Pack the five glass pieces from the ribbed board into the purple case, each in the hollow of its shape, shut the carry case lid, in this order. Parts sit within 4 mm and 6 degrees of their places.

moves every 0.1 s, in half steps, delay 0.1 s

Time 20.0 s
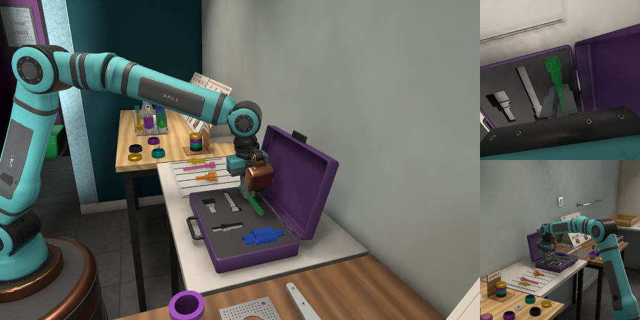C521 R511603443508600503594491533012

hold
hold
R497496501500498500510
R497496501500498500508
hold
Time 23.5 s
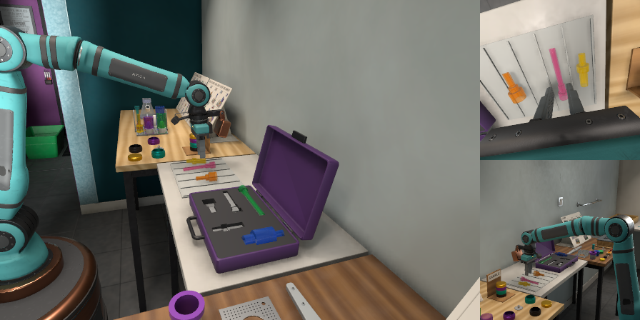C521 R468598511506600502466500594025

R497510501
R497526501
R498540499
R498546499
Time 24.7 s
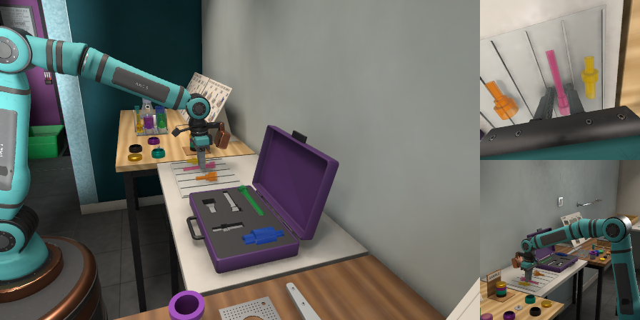C521 R469610511506600502467500594025

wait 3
R498498499500500500496
hold
hold
R498486499500500500492
R499474497500502500500
R501454492500506500500
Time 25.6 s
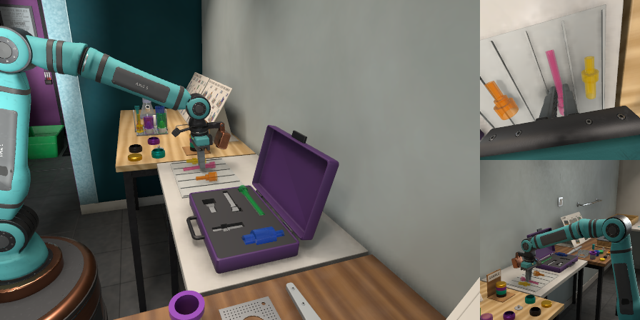C521 R469610511505600502467500594012

R503442480500514500500
R511438455502530501500
R519444428502546501500
R527456397503564503500
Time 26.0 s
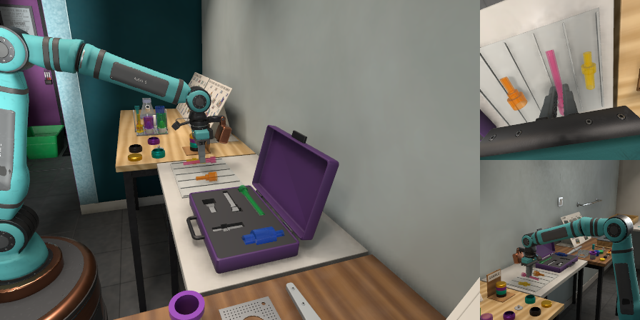C521 R469602509505600502473500596012

R534464378502576502500
R540474364502584502500
R545480360502586502500
R550486355500586504500
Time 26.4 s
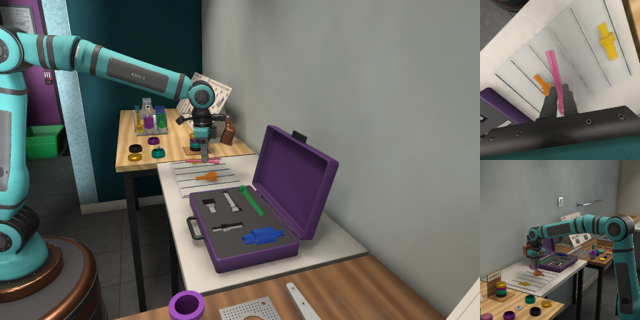C521 R475596491504600502511497599012

R556492355501584504500
R561498354500582504500
R563502355500580504500
R563502357498578504500
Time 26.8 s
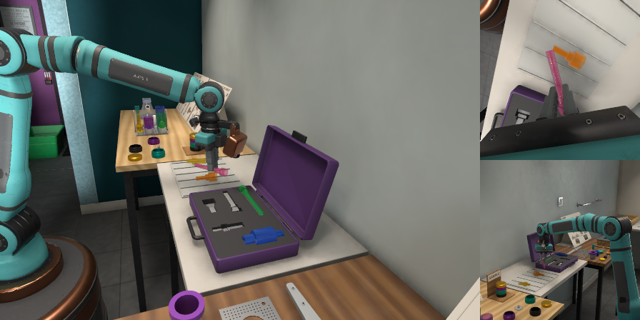C521 R484594468503600502555497583012

R564502362498576504500
R556502377497568503500
R549500397498558503500
R535498425497544501500
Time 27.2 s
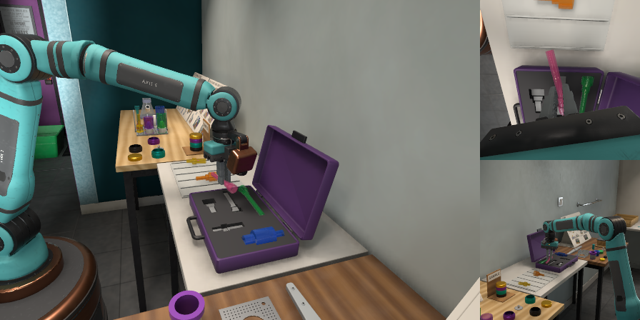C521 R494595446501600501585499553012

R521498450497530501500
R511498474
R502498488500508500500
hold
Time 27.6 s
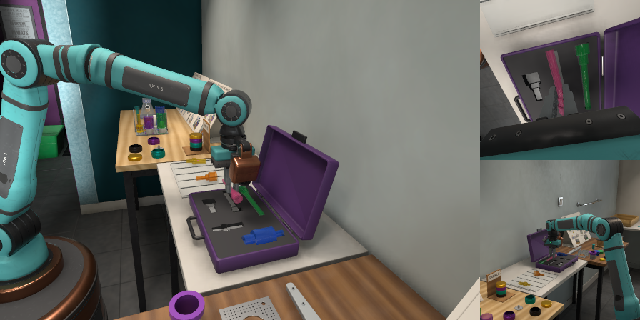C521 R499595436500600500594500534012

hold
R498496499
hold
R500500500
R498506499
